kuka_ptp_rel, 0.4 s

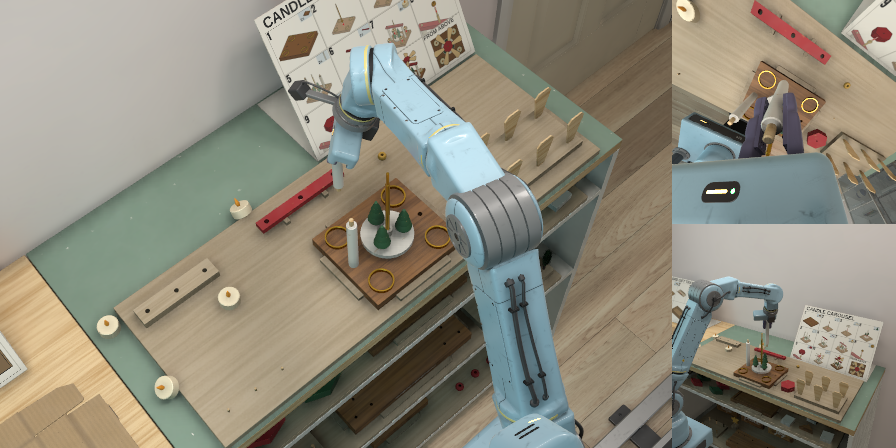R joints 17 24 1 82 -3 75 95, 615 -97 226, 26 23 -94, 67 -74 1, 16. Torso joints 452. Base. Camera -111 452 1400, 44 -32 -84, -65 -76 -5

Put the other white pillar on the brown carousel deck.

PTP_REL {A1 10.00, A2 -3.04, A3 -1.62, A4 8.82, A5 3.85, A6 -1.98, A7 -13.17}
GRIP(0.4)
